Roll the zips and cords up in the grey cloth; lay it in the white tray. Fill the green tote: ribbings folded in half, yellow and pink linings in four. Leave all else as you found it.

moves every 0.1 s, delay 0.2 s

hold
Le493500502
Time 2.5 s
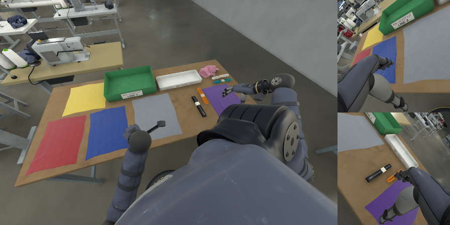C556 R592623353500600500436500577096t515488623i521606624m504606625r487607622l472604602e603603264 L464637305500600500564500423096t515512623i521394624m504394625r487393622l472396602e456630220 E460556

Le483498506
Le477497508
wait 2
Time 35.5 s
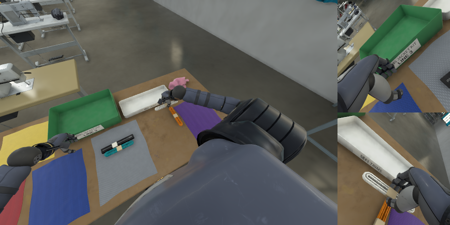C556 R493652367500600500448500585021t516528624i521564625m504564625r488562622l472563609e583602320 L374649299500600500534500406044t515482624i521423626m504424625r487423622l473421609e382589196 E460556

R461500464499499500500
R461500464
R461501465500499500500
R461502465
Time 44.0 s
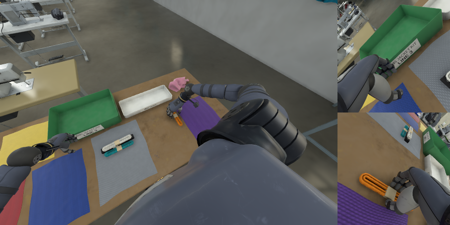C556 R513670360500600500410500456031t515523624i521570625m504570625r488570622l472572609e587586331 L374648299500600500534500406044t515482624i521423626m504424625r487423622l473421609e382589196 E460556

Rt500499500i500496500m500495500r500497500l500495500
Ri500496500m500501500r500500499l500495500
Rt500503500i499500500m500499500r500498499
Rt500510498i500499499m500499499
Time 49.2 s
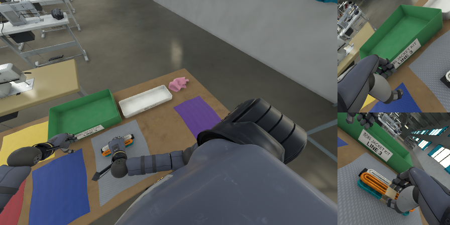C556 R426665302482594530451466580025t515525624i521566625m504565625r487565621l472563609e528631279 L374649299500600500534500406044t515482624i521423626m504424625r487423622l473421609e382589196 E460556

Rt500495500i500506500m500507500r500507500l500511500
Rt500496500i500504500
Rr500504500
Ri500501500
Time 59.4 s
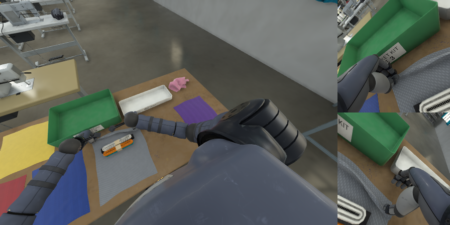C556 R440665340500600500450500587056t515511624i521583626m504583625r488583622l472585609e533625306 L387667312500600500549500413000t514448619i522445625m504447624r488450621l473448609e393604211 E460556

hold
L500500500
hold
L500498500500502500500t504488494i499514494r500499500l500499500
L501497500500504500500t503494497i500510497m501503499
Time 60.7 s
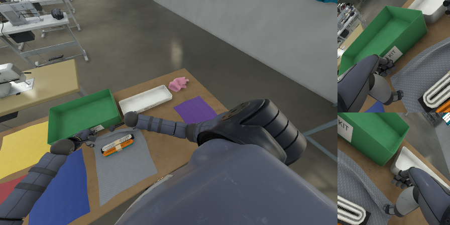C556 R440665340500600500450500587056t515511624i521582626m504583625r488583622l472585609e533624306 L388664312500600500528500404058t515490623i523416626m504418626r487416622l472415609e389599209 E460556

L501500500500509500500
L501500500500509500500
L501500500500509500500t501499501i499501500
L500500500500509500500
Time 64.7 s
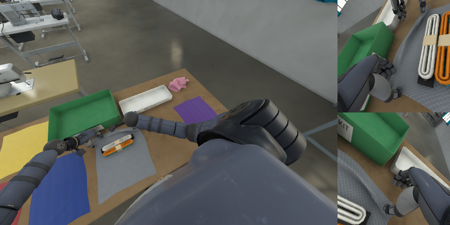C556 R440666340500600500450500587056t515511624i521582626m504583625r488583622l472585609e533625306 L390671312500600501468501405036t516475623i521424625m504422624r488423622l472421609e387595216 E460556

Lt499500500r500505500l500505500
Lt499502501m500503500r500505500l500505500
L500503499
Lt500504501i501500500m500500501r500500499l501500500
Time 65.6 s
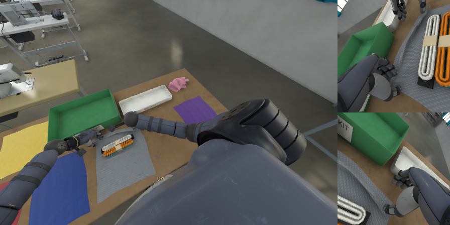C556 R440666340500600500450500587056t515511624i521582626m504583625r488583622l472585609e532625306 L390671313500600502469502405029t515473623i521428625m504429625r488430622l472428609e387595216 E460556

Lt501491498i499505499m500503499
Lt501490498i500506499m500503499r500501500l500501500
Lt501492498i500505499m500503499r500502500l500502500
L499502499i500504500
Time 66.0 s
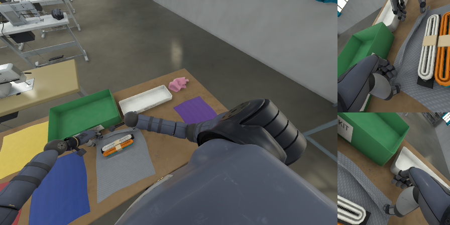C556 R440666340500600500450500587056t515511624i521582626m504583625r488583622l472585609e533625306 L390671313500600502468502405018t516465622i521433624m504432624r488433622l472431609e387595216 E460556

Lt500496499i500503499m500503500r500503500l500502500
Lt498510503i500497501m500499501r500499500l500499500
L500500500500500500500t499509503i500497501m500498501r500502500l500502500
Lt499502501i500500501m500499501
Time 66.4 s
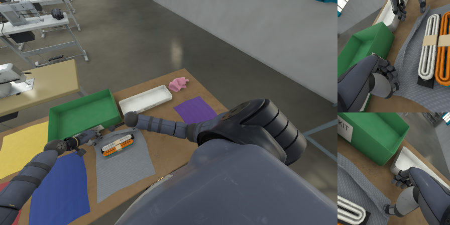C556 R440665340500600500450500587056t515511624i521582626m504583625r488583622l472585609e533625306 L390671312500600502468502405011t516461621i521436624m504435624r488436622l472433609e387595216 E460556

Lt501492498i500505499m500501500
Lt501490497m500503499
Lt501492498i500505499r500501500l500501500
Lt499511503i500497502m500500501r500497500l500497500
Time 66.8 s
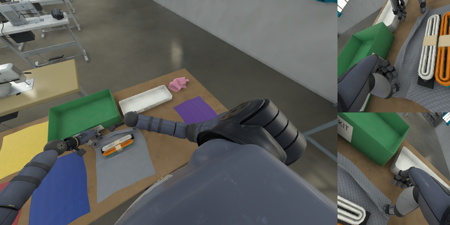C556 R440666340500600500450500587056t515511624i521582626m504583625r488583622l472585609e533625306 L390671312500600502468502405009t516460621i521438624m504434624r488437622l472435609e387595216 E460556

Li500496502
Li500495501
Lt499507502i500496501
Lt499506501
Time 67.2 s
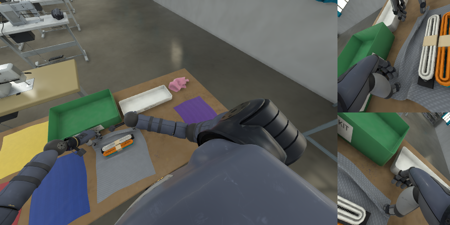C556 R440665340500600500450500587056t515511624i521582626m504583625r488583622l472585609e532625306 L390671313500600502468502405018t515468624i521436625m504434625r488434622l472432609e387595216 E460556

Li500499500
Lt499506501i500501500
hold
Li500501500
hold
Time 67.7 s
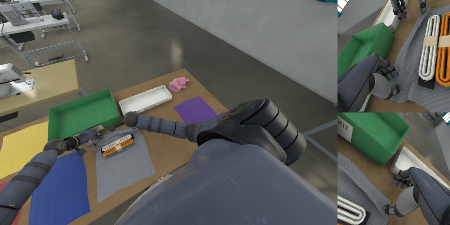C556 R440666340500600500450500587056t515511624i521582626m504583625r488583622l472585609e532625306 L390670313500600502469502405022t515472624i521434626m504434625r488434622l472432609e387595216 E460556

hold
Lt500498500i500505500m500504500r500505500l500505500
Lt500496500m500505500
Lt500495500i500506500m500505500r500505500l500506500
L500503500t500495500i500506500m500505500r500506500l501506500
Lt500495500i500506500m500505500r500505500l501506500
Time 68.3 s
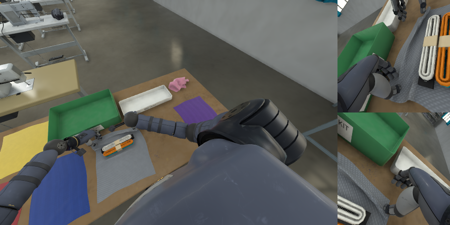C556 R440665340500600500450500587056t515511624i521582626m504583625r488583622l472585609e532625306 L390670313500600502469502405015t515469625i521439626m504439625r488439622l472437609e387595216 E460556

Lt500495500i500506500m500505500r500506500l500506500
L500502500t500494500i500507500m500505500r500506500l500506500
Lt500494500i500507499m500505500r500506500l500506500
Lt500494500i500507499m500505500r500506500l500506500
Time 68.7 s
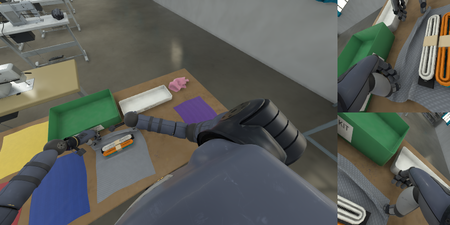C556 R440665340500600500450500587056t515511624i521582626m504583625r488583622l472585609e532625306 L390670313500600502469502405004t515465625i521446626m504444625r488445622l472444610e387595216 E460556

Lt500494500m500505500r500506500l500505500
Lt500492499i500503499m500505500
Lt500492499m500505500
Lt501493498i500503499m500501499
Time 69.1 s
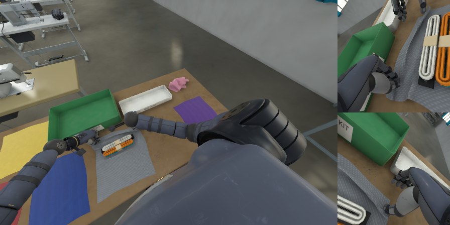C556 R440665340500600500450500587056t515511624i521582626m504583625r488583622l472585609e532625306 L390670313500600502468502405000t515461626i521451625m504450626r487452622l472450610e387595216 E460556

Lt501488496i499506498m500502498
Lt502482493i499509496m500504497
Lt502481493i498510496
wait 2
L500502500499500500500
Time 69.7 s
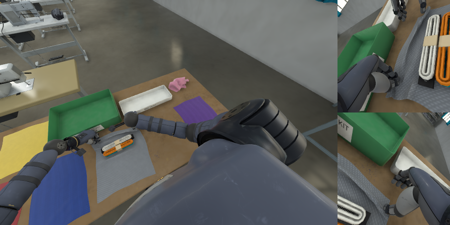C556 R440665340500600500450500587056t515511624i521582626m504583625r488583622l472585609e533625306 L390671313500600502468502405000t514457625i520450626m503453625r488453622l472451610e387595216 E460556

hold
hold
hold
L501500499
L501499498
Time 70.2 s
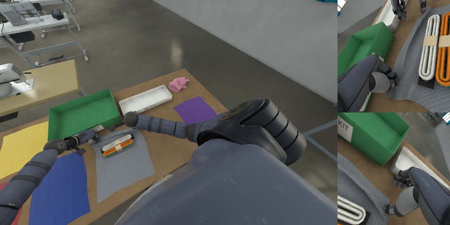C556 R440665340500600500450500587056t515511624i521582626m504583625r488583622l472585609e532625306 L390671313500600501469501405000t514457625i520450626m503453625r488453622l472451610e387595217 E460556

L501496498
L501494498
L501492499
L501492498
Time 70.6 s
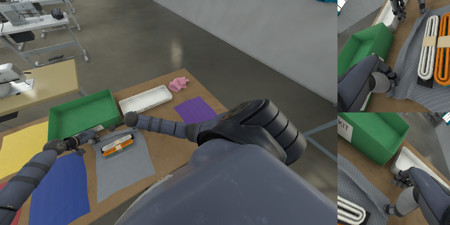C556 R440666340500600500450500587056t515511624i521582626m504583625r488583622l472585609e533625306 L390669312500600501468501405000t513457625i520450625m503453625r488453622l472451610e386594215 E460556

L501492498
L501492498
L501493498
L501494499
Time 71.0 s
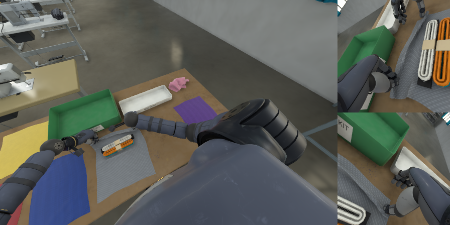C556 R440666340500600500450500587056t515511624i521582626m504583625r488583622l472585609e533625306 L391666311500600501468501405000t513457625i520450625m503453625r488453622l472451610e385593213 E460556

hold
Lt502500500i501501500m501497501r500496500l500498500
Lt501501500i502499500m500496501l500496500
hold
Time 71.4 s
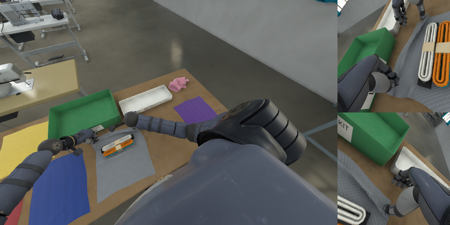C556 R440666340500600500450500587056t515511624i521582626m504583625r488583622l472585609e533625306 L391664311500600501469501405000t514457625i520450626m504452625r488453622l472451610e384592213 E460556

Lt500498499m500499500
hold
hold
hold
hold
hold
hold
hold
Lt501496499
hold
hold
hold
hold
hold
hold
Lt501497499
hold
hold
hold
Lt501496499
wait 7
R500499500 L500499499500498500500
R500498500 L499498499500495500500t501502500i501491502m500495501r499494501l499495501
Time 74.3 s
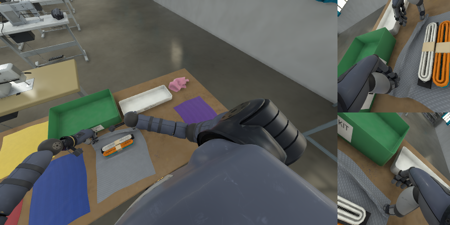C556 R440666340500600500450500587056t515511624i521582626m504583625r488583622l472585609e533625306 L391665311500600501468501405000t513460625i522451625m504449625r488449622l472447610e385592213 E460556

R500496500 L499498498500492500500t501518501i502478503m500483502r499479502l498484503
R500495500 L499497498499490500500t501529501i502463502m500465501r499468501l499471501
R500495500 L499497499499490500500t501533499i500468500m500472500r500469499l501470499
R501496500 L498497500500490500500i498478498m500484498r501480498
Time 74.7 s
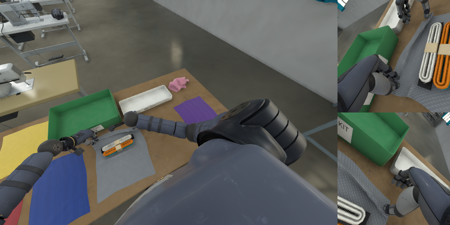C556 R440664340500600500450500587056t515511624i521582626m504583625r488583622l472585609e533624306 L390663310500600500481500402037t514479626i523428629m504426627r486425624l470426612e384592211 E460556

R501496499 L499498499500490500500i498489496m500491498r501491498l502491498
R501496498 L499499498500490500500l501495499
R501496498 L499500498500490500500t500501500i500498498
R502496498 L499500499500490500500t500499500
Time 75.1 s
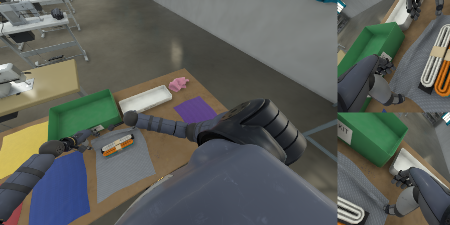C556 R440662340500600500450500587056t515511624i521582626m504583625r488583622l472585609e533624306 L390663309500600500495500400069t515495624i521411626m504412625r487411622l472411609e384592209 E460556

R503497498 L499499500500490500500
R503498497 L500499499500489500500t500499500
R503499496 L500499499500489500500
R502499496 L499499499500490501500
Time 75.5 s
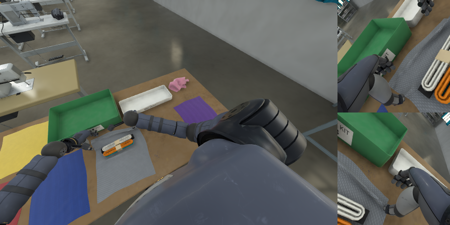C556 R441661339500600500450500587056t515511624i521582626m504583625r488583622l472585609e533625306 L389663309501600500509500400068t515495624i521412625m504412625r487411622l473411609e385595207 E460556

R502499496 L499500499500491501500
R503499496 L499500499500490500500
R503499496 L499500499499490500500e502503500
R503500496 L499499499500490500500
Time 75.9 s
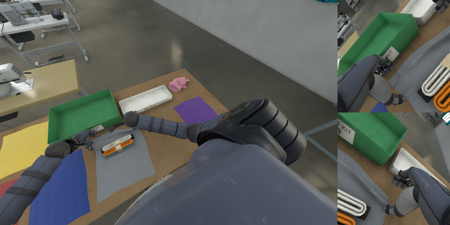C556 R442661337500600500450500587056t515511624i521582626m504583625r488583622l472585609e535625305 L389663309500600500524500403068t515495624i521412625m504412625r487411622l473411609e387597206 E460556

R503500496 L499499499500490500500
R503500496 L499500499500490500500
R502500496 L499500499500490500500
R502500497 L500500499500491500500
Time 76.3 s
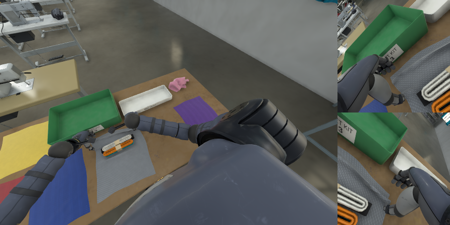C556 R444661335500600500450500587056t515511624i521582626m504583625r488583622l472585609e536625304 L388662308500600500538500408068t515495624i521412625m504412625r487411622l473411609e388599207 E460556

R502500498 L500500500500492500500
R502500498 L500500500500494500500
hold
hold
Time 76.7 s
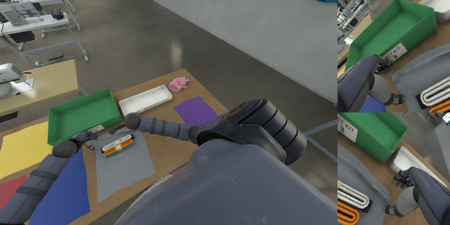C556 R444661334500600500451500587056t515511624i521582626m504583625r488583622l472585609e536626303 L388662308500600500549500413068t515495624i521412625m504412625r487411622l473411609e390601207 E460556

hold
R499502500t500506500i500495500m500495500r500495500l500495500 L499501502t500494500i500507500m500508500r500505500l500503500
R498506499 L499503505m500510500l500503500
R497508498i500495500m500495500r500495500l500495500 L498505507t500494500m500505500r500505500l500502500
R497510498t500504500i500495500m500495500r500495500l500496500 L498506507t500495500i500505500m500504500r500505500l499499499
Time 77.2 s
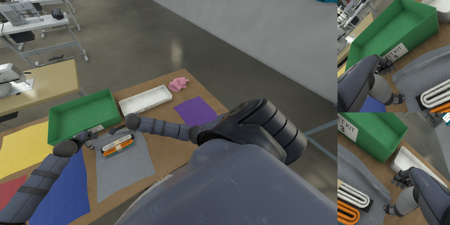C556 R444662334500600500450500587049t515515624i521579626m504579625r488580622l472581609e536626303 L388663309500600500549500413058t515491624i521417625m504417625r487415622l473415610e390602208 E460556

R497510499t500506499i500496499m500498499 L498508505t500499500i500501500m500501500r500505500l499499498
R498511499t500502500i500498500m500498500 L499509503t500496500i500503500m500503500l499502498
R499510499t500505499i500496499m500498499 L499510502t500498500i500501500m500501500l499496498
R500510500t501511498i500493499m500496499 L499510501t500495500i500502500m500501500l499501499
